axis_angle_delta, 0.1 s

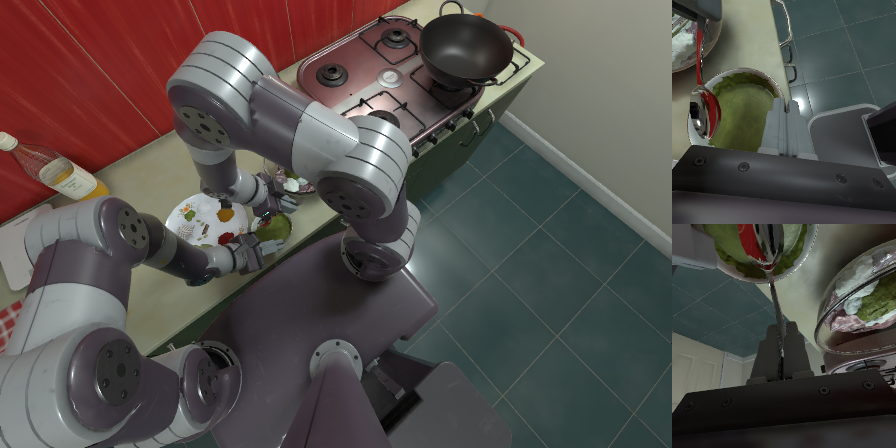R 300 -130 128, -17 -45 -87, 94 -35 -1, 9. L 260 -47 54, -4 -73 -68, -91 30 -27, 4. Camera -14 -35 791, 28 -22 -93, -62 -79 0

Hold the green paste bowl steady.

right position: -2.7 -0.6 -1.0; rotation: -0.31 0.12 -0.94 9.5; gripper: 0.6
left position: 0.0 0.0 0.0; rotation: 0.71 0.40 0.59 0.3; gripper: 0.5
